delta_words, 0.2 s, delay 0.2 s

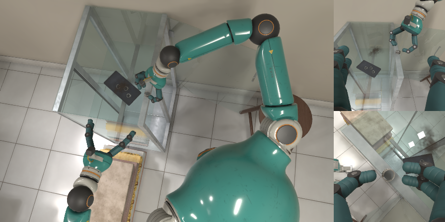R -173 960 352, -50 84 -23, -61 -15 78, 38, tips 0 -28 130, 12 27 131, -12 27 131. L -262 823 174, 22 32 92, 97 2 -24, 126, tips 0 75 145, 12 -74 147, -12 -74 147. Camera 1292, -9 96 27, 100 9 0

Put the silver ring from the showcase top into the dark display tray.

R left 1 down 2 near 3 ccw 16 open 1t500500500i500500500m500499500 L right 0
